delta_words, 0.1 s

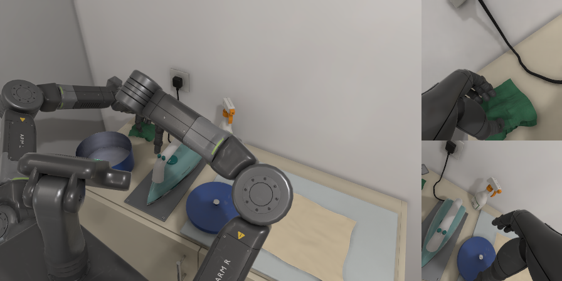R -77 539 597, 0 100 0, 58 0 81, 96, tips 15 -12 123, 21 106 124, 4 106 125, -13 107 122, -28 104 102. L -237 809 962, 0 100 -1, -38 -1 -93, 40, tips 15 -19 124, 21 -74 125, 4 -74 125, -12 -75 122, -27 -77 109. Camera 836, 3 68 74, 100 -4 0

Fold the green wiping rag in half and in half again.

R right 0 L right 1 down 15 away 1 tipaway 0 open 1t500500500m500500500r500500500
